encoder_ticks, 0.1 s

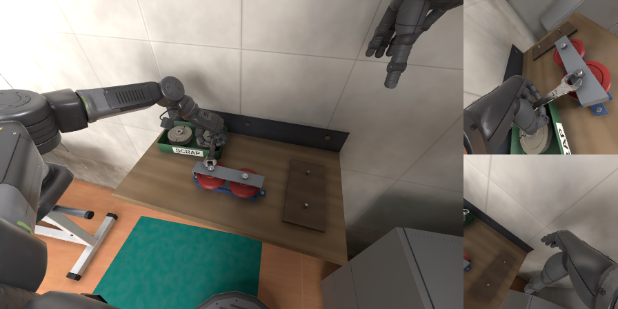R joints 116 36 -74 99 -99 101 -120, 473 -160 1264, 0 0 -100, 100 0 0, 96, tips 15 -12 123, 21 106 124, 4 106 125, -13 107 122, -28 104 102. L joints 91 46 -103 77 129 -53 -67, 533 182 937, 4 -4 -100, -16 99 -4, 5, tips 17 -32 106, 18 -60 108, 6 -45 63, -10 -43 56, -22 -42 51. Torso joints 319. Base. Head 14 46. Camera 83 -1 1412, 66 18 -73, 24 -97 -2
3371,2463,1207,3172,924,3193,679,96,15,-12,123,21,106,124,4,106,125,-13,107,122,-28,104,102,3079,2570,875,2925,3520,1444,1289,5,17,-32,106,18,-60,108,6,-45,63,-10,-43,56,-22,-42,51,319,0,0,2048,2207,2571

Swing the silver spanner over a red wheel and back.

3371,2463,1207,3172,924,3193,679,96,15,-12,123,21,106,124,4,106,125,-13,107,122,-28,104,102,3081,2583,870,2956,3506,1466,1305,0,17,-37,103,19,-54,105,6,-45,63,-11,-44,55,-22,-42,50,319,0,0,2048,2207,2570
